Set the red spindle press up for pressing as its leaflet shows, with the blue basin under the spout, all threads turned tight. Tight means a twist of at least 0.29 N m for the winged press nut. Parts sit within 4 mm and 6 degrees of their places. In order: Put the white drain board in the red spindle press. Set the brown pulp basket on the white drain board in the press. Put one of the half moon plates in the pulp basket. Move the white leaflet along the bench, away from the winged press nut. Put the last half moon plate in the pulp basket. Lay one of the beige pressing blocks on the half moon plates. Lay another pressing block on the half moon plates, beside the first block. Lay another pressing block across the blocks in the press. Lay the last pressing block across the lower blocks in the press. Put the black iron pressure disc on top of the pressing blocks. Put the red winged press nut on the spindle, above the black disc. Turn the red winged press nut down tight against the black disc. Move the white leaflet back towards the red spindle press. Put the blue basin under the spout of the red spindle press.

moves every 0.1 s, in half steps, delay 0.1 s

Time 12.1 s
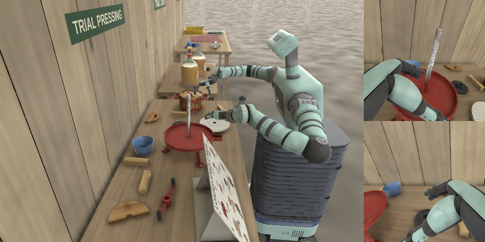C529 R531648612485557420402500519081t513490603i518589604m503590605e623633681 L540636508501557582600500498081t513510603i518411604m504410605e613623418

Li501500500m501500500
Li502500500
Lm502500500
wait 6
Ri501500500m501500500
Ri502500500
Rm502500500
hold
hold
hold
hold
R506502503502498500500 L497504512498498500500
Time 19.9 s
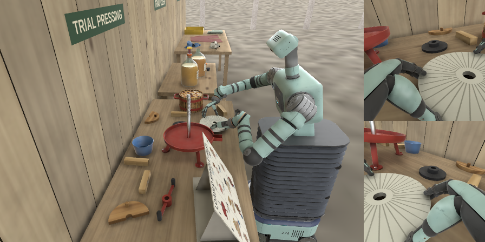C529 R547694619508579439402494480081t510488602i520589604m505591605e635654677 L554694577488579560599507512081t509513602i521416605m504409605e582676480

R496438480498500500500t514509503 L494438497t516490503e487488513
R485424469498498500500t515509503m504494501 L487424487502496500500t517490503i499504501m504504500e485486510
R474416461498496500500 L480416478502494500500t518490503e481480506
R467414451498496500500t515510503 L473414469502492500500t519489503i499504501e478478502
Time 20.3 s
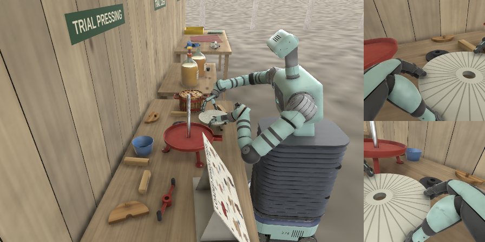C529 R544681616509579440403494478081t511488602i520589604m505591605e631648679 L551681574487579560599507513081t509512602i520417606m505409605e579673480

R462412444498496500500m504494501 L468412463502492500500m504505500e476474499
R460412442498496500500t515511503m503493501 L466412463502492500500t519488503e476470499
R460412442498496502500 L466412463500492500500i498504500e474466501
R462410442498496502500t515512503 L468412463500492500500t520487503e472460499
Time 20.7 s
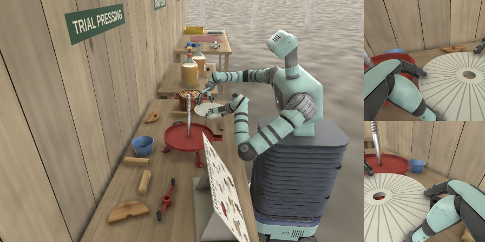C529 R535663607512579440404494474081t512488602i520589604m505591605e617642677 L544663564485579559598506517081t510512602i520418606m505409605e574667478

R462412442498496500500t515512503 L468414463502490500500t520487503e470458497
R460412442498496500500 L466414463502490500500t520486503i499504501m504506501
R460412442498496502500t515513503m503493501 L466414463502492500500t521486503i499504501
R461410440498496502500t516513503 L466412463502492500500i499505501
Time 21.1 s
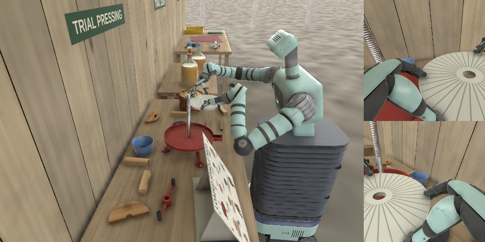C529 R525644597515579441405495469081t512488603i520589604m505591605e602635670 L537644555482580558598507521081t511512603i519419606m505409605e568658475

R463410440496496502500m503492501 L466412463502490500500t521486503
R463412440496498500500t516514503 L468414463502490500500t521485503
R461412440498498500500m504492501 L466414463502490500500i499505501m503506501
R461412440498496502500 L466412463502490500500t520484503
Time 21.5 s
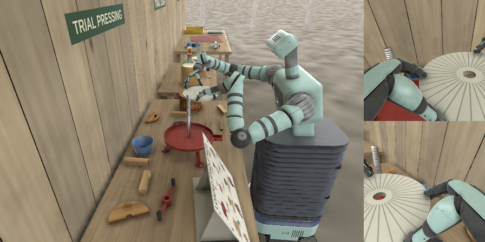C529 R515626587518579441407495465081t512488603i520589604m505590605e587625660 L529626545479579557596507526081t512512602i519420606m506409605e563644471

R463414438498496502500t516515503 L468414461502492500500m503507502e487444495
R467420435498498502500t516515503m504491501 L468422459502492500500t521484503i499504501e491454495
R468430427498498502500t516515503 L469434453502490500500e497462488
R471450415496496502500 L474452440502490500500t521485502m502508501e506480479
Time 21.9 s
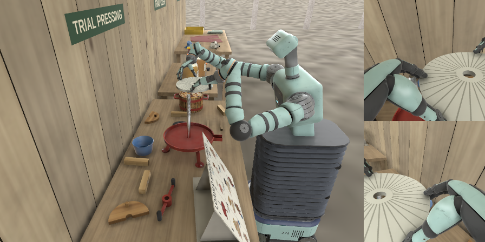C529 R506609577520579443408495461081t513488603i520589604m505591605e576613645 L521609535477579556595507529081t512511603i519421607m506409605e561631467

R476468402496496502500t516516503 L478472428502490500500i499502500e513498470
R478484392498498502500 L479488420502490500500e518514464
R481496393498498502500m504490501 L481500420502490500500t521485502i499501500m502508501e519524466
R486506409498498502500 L485510435t521484502i499500500e518528476
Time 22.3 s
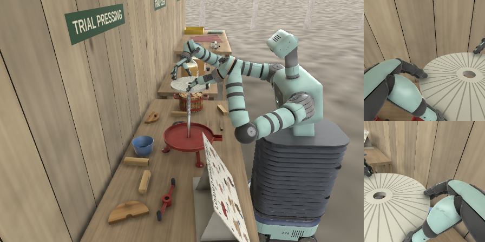C529 R499604558523579444410495456081t513488603i520589604m505591605e570605625 L516604517474579555594507534081t512511603i519422607m506409605e564629458

R493512432t516516503 L489516457502492498500m502509501e513528487
R502510460 L496514482t521484502i499499500
R506510479496502502500t516517503m504489501 L500512502
R509502487 L499506510500496500500i499499500
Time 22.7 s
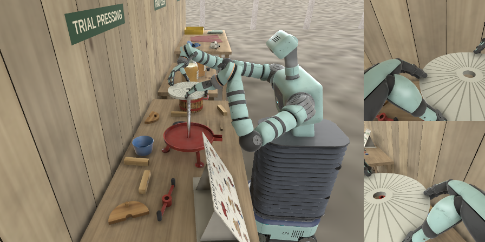C529 R496608548524579444411495455081t513488603i520589604m505591605e568603612 L514607507473579555593507536081t512510603i519420607m506410605e568634453

R509498487
Lt522485502
Rm504488501 Li500498499m502509500
Rt516517503 Li500497499
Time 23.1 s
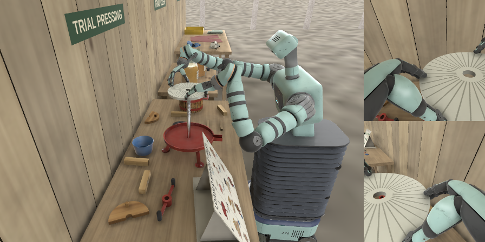C529 R496608547524579444411495455081t513489603i520589604m505591605e568604611 L514608507473579554593507536081t512510603i519420607m506410605e568635453

hold
Rt516518503 Lt522485502m501508501
R511498489496502502500m503487501 L501502512i501496499
R513502489496502504500 L503506512500496502500i501494499
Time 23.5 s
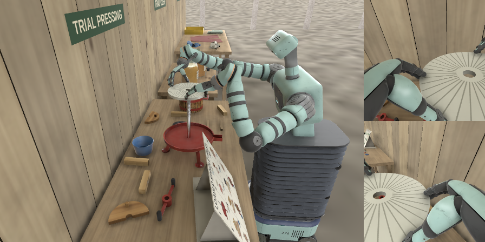C529 R496608547524579444411495455081t513489603i520589604m506591605e568604612 L514608507473579554593507536081t513510603i519417606m506411605e568635453

R515506490494502505500t516517503 L505508514
R515508490494502505500 L505510514500498502500
R513508489t516516503m503486501 L501510514500498502500i500499500m501507502
R511508489 L501510512
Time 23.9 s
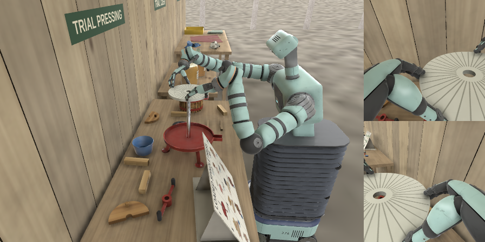C529 R497611548521579443411491455081t513489603i520589604m505591605e568607616 L515610507471580553593510535081t513510603i520411604m505411605e569637452

R511508487t516515503 L501510510t522486501m502507502
R511506487 L499508510
L499504512t522486501m502506501
hold
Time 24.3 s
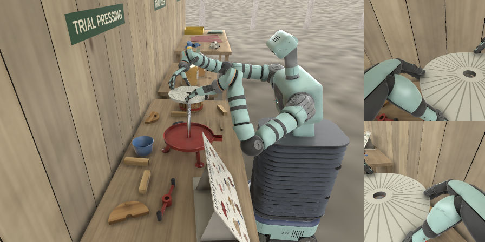C529 R497613548521579443411491455081t513488603i520589604m505590605e568609617 L515612507471579553593510535081t513510603i520411604m505412606e570640452

Rm504486502 L501500512
Lt522486502m502505501
hold
Lt523486501m502504500
R509502489t515515503 L499504512t522486502
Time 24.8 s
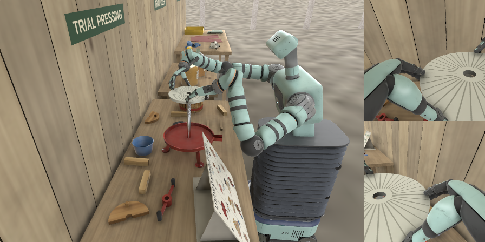C529 R497613548521579442411491455081t513488603i520589604m505590605e568609617 L515612507471580553593510535081t513510603i520411605m505412606e570640452

R511510489 L499514512
R511526487m505486501 L499528512e504536518
R509542487 L501544512t520486502m502503501e508550521
R511556487 L501560512t519486502
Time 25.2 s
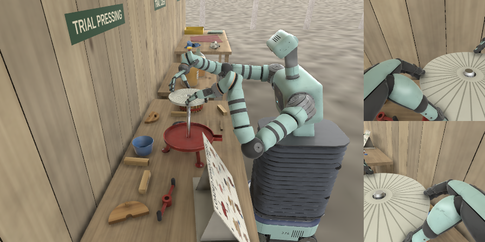C529 R497618548521579442411491456081t513488603i520589604m505590605e568612618 L515617507471579553593510535081t514510603i520411605m506412605e571643453

R511568489 L499570512m502503501
R511572489 L499574512t521487501
R511574489 L499576512t521487501m502503500e535568522
R511572487t515514503 L501574512e537566522
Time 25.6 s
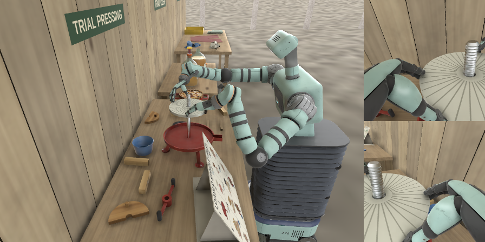C529 R496633548521579442411491456081t513488603i520589604m505590605e568621621 L515633507471580553593510535081t513510603i520411605m505411606e577656454

R511572487 L501574512t520487501
R511574487m504486500 L499576512t521488501m502502500
R511574487 L499576512
R511574487t514514503 L499576512m502502501
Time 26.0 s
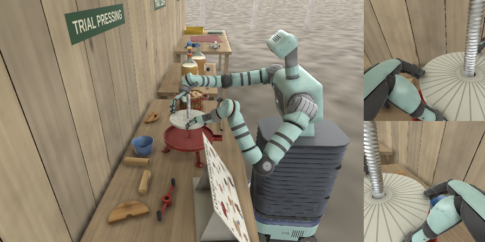C529 R497650548521579442411491456081t513487602i520589604m506590605e570631622 L515650507471580553593510535081t513510603i520411605m505411605e586669456

R511574487t514514503 L499576510
R511572487 L501572510
R509570489 L501570512t522487502
R509556489t514513503m504487501 L499558512
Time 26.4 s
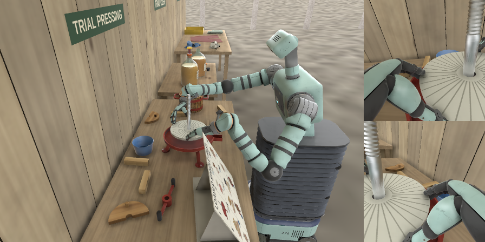C529 R497666548521579442411491456081t513487602i520589604m506589605e572640620 L515666507471580553593510535081t513510603i520411605m506411605e597677456

R509538489 L499540512
R511524487 L499524512
R511512487t513513503 L499512512m501502501
R511504489m504487502 L499504512t521488502
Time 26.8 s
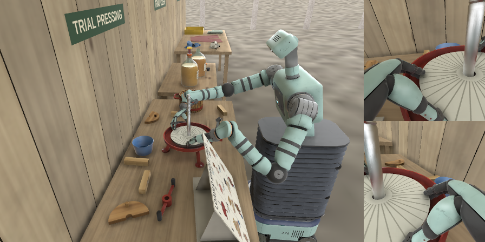C529 R497675548521579442411491456081t513487602i520589604m506589605e573645618 L515675507471580553593510535081t513510603i520411605m506411605e603681456

R509500489 Lm501501500
Rt513512503 Lt520488502
Rt512512502 Lt519489502
hold
Rm503487501
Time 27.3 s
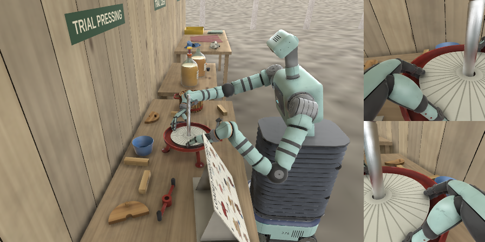C529 R497675548521579442411491456081t513487602i520589604m506590605e573645618 L515675507472580553593510535081t513510603i520411605m505410605e603681456

Rt511511502 Lt518489502
Rt510510502
Rt510508501 Lt518489501
R509500487t509507501m503486501 Lt519489501
Rt509506501
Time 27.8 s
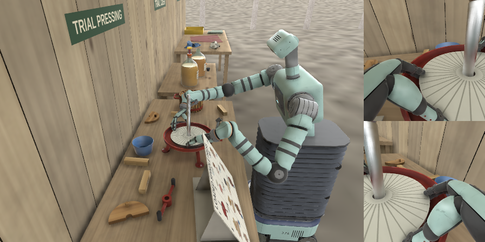C529 R497675548521579442411491455081t513488603i520589604m506590605e573645618 L515675507472580553593509535081t513510603i520411605m505410605e603681456

Rt510505500 Lt518489501
Rt509505500m503485501 Lt519489501
hold
Rt507505501
Rt503506501m502485501 L499498510
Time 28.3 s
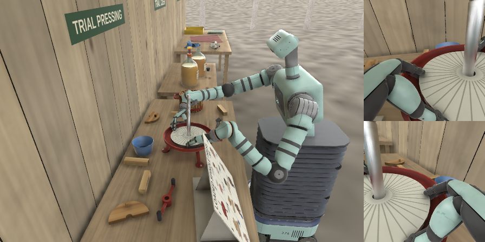C529 R497675548521579442411491456081t512488602i520589604m506590605e573645618 L515675507472580553593509535081t514511603i520411605m505410605e603681456

Lt519488502
Rt506507502
Rt506507502 Lt519487502
Rt505507502m504486501
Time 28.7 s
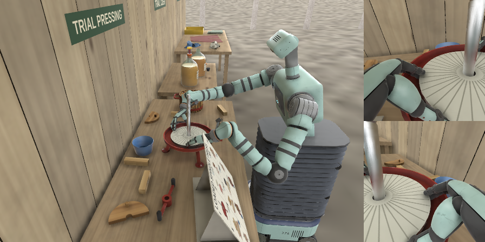C529 R497675547521579442411491456081t510487601i520589604m504590605e573646618 L515675507472580553593509535081t515511603i520411605m505410605e603681456

Rt506507502 Lt517487502
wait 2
Lt516487503
Rm504485502
hold
Rm505485502 Lt516487503
Rt505506502
Rt506506502 Lt515487503
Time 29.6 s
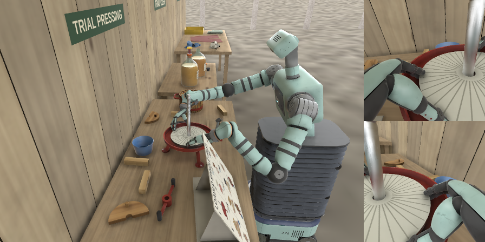C529 R497675547521579442411491456081t510487601i520589604m505590605e573645618 L515675507472580553593509535081t514511603i520411605m505410605e603681456

Rt505506502 Lm502502501
Lt515487503
R509500493t504514505i500493501m502495501 Lt505489502i500504501m501505500
R508500497t503518504i500487501m501499500 L501498506t501487502i500510501m500510500
R504496504t503519504i500486501 L502496500t500487502i500512501m500512500
R499488510i500488500m500499500 L505490493t500485501m501512500
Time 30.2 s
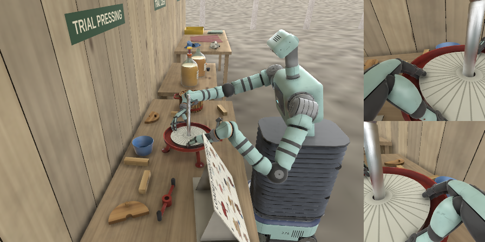C529 R497675548521579442411491456081t510490602i520580605m505591605e573645618 L515675507471579554593509536081t512510603i520418606m504412605e603681456

R497474512t502516502i500488500 L507476489t500485501i500508499m501513500
R499454514502502504500t503513501i500489500 L507452487t501495500i500502499m501511500
R505444514507502507500t502512500i500490500 L501432490502498500500t501495500i500503499m501505500
R513452509515502510500t501512500i500495500e495468527 L492418497504498500500t500493500i500501500
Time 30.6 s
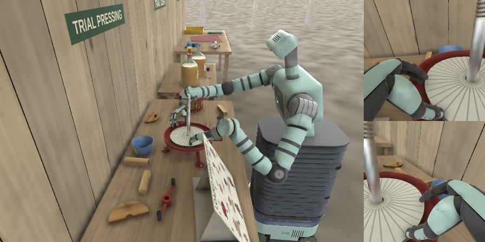C529 R496668550519580443411490456057t512508605i520566606m505590605e573643620 L516668504471579554592509537056t513496604i520427605m505426605e602679455

R521464504521504512500t500506500i500496500 L480412504506498497500t501481498i500507500m500506499
R526476499526504515500t500504500 L469412509510496497500t500499500i500501500m500501500
R532486497528504517500t500499500i500499500 L463412514510496497500t500504500
R534488494528504519500t501510498i499494499m500493501 L461412516510496495500
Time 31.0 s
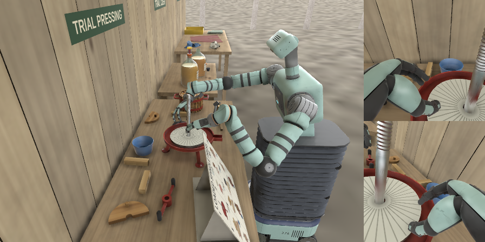C529 R500663551509590458411488457047t512516605i520561606m505590605e572637627 L510650505471576558592505540043t513486604i520431605m505430605e589671455

R533488492528504519500t500499500i500499500m500499500 L461410516510496495500
R533488492530506517500t500501500m500494500 L463410516510496497500
R532488495530506517500i501503500m500491499 L463412516510496497500
R532488495530504519500m500489499 L461412514510496497500e449438536
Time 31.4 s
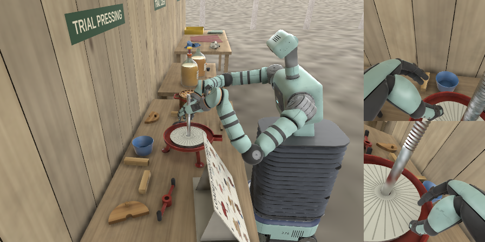C529 R506661550494597479411485458042t513518604i520559605m505585606e572632630 L501630509472573562591498542051t513492604i520429605m505428605e574656459

R533490492530504519500i500501500m500489500 L461412516510496499500
R531490493530504517500m500488500 L463412516510496499500
R532490495528506517500m500488500 L465414516510496497500
R530490495528506517500m500488500 L465418516510496497500
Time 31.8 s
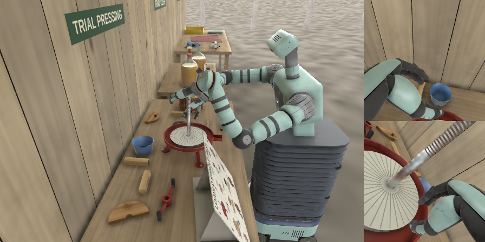C529 R512659549480598501411482457035t513518605i520561605m505570605e570628628 L492612512473569567589492544052t513493604i520429605m505428605e563641466

R526492495524504514500t501512497i499494499m500496499 L471430513508496499500
R520492496517502510500t500500499i500499500m500499500 L481448510506496499500
R512494497511502507500t500499500i500501500m500498500 L489468507
R506496499 L496484504
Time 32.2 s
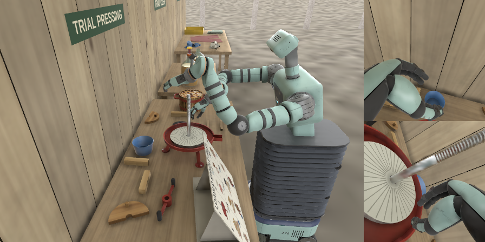C529 R516658549470594517412480457026t513522603i520558605m505564605e569625624 L486598515473566570588488546052t513493604i520429605m505428605e558627472

Rt500497501
hold
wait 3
R504498504 L504498504
hold
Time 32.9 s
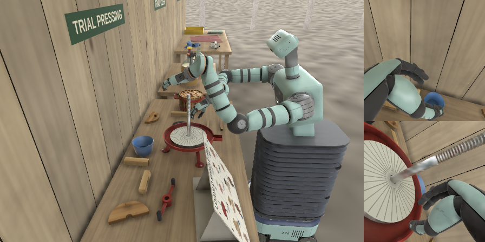C529 R516658548470594518412480457030t513518604i520561605m505561605e569624623 L486598515472566570588488546052t513493604i520429605m505428605e558626473

L504496504
R502496502
hold
hold
B501497493
